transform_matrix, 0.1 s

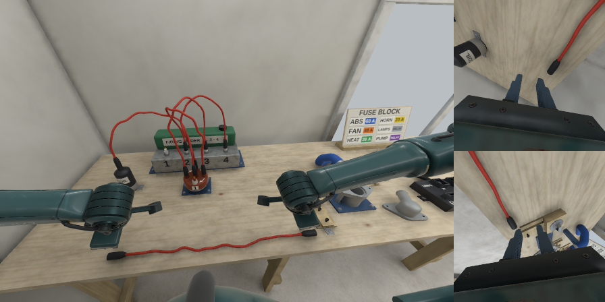R 351 -271 90, 25 -47 -85, 96 -1 29, 30. L 370 266 94, 30 46 -84, -94 1 -33, 30. Base. Camera 117 -12 502, 81 -11 -58, -13 -99 0
right matrix: 0.143 0.956 0.254 0.351 0.885 -0.008 -0.466 -0.271 -0.444 0.292 -0.847 0.090; gripper: 0.030
left matrix: 0.146 -0.944 0.298 0.370 -0.888 0.008 0.460 0.266 -0.436 -0.331 -0.837 0.094; gripper: 0.030
base: 0.000 0.000 0.000

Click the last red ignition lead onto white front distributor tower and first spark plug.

right matrix: 0.076 0.992 0.101 0.334 0.826 -0.006 -0.564 -0.286 -0.559 0.126 -0.820 0.082
left matrix: 0.062 -0.988 0.145 0.352 -0.819 0.032 0.572 0.269 -0.570 -0.154 -0.807 0.083
